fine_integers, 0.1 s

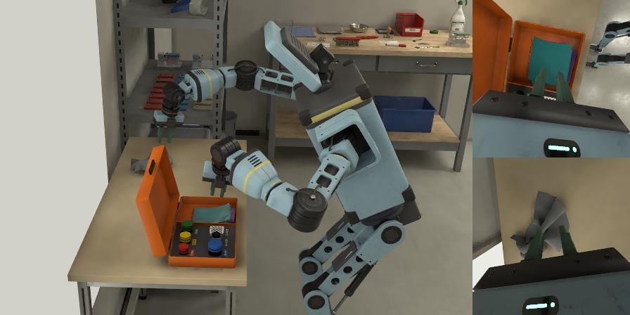R 705 -204 90, 21 -7 -97, -89 -43 -16, 31. L 464 295 123, 13 -41 -90, -99 0 -14, 20. Base. Camera 379 2057 1052, 1 -91 -41, -100 -3 3
70526,-20411,8951,-25849,16485,-3350,3102,46377,29509,12343,20094,-20639,5882,2004,0,0,0

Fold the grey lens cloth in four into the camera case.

72105,-21801,8133,-27224,15513,-4464,3102,46365,29498,12353,20089,-20636,5891,2004,9,15,0
